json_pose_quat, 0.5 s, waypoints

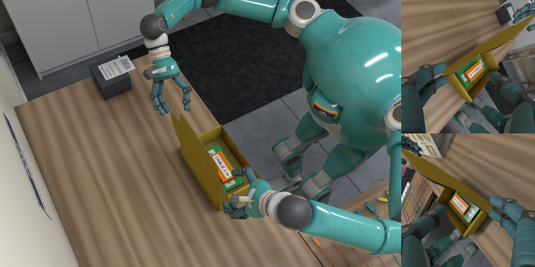R 596 -148 224, 9 70 -71, 59 -61 -53, 65, tips 0 -41 145, 12 40 147, -12 40 146. L 585 157 227, 13 -70 -70, -55 -64 53, 64, tips 0 41 145, 12 -40 146, -12 -40 147. Base. Camera 898 504 1199, -28 -46 -84, -87 49 2
{"right": {"position": [0.596, -0.148, 0.224], "rotation": [0.348, -0.883, -0.270, -0.160], "gripper": 0.065, "thumb": [0.000, -0.041, 0.145], "index": [0.012, 0.040, 0.147], "middle": [-0.012, 0.040, 0.146]}, "left": {"position": [0.585, 0.157, 0.227], "rotation": [0.346, 0.890, -0.243, 0.169], "gripper": 0.064, "thumb": [0.000, 0.041, 0.145], "index": [0.012, -0.040, 0.146], "middle": [-0.012, -0.040, 0.147]}, "base": [0.000, 0.000, 0.000]}

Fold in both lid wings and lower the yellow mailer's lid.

{"right": {"position": [0.599, -0.110, 0.183], "rotation": [0.357, -0.903, -0.200, -0.131], "index": [0.012, 0.041, 0.147]}, "left": {"position": [0.590, 0.123, 0.187], "rotation": [0.356, 0.910, -0.163, 0.138], "gripper": 0.065, "thumb": [0.000, 0.041, 0.146], "index": [0.012, -0.041, 0.147], "middle": [-0.012, -0.041, 0.147]}}
